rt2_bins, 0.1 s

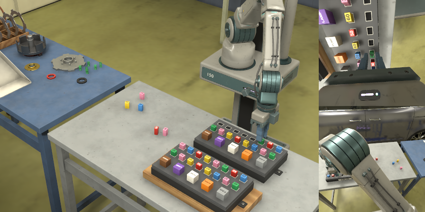R 478 351 75, 1 0 -100, -100 4 0, 22. Camera 1736 888 1107, -64 -51 -57, -62 78 0

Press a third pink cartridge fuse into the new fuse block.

0 128 113 135 128 128 128 187
